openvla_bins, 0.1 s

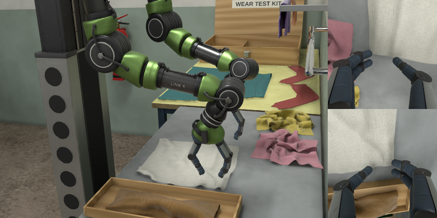R 136 173 1140, 13 94 31, 94 -2 -35, 42, tips 0 -31 145, 12 28 147, -12 27 147. L 217 85 1376, 12 94 31, -95 2 30, 44, tips 0 32 146, 12 -30 147, -12 -29 147. Base. Camera 1405, -5 -94 -34

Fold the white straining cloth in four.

128 129 128 128 128 129 91 128 128 128 128 128 128 128 128 128 129 129 128 128 128 129 93 128 128 128 128 128 128 128 128 128 128 128 128
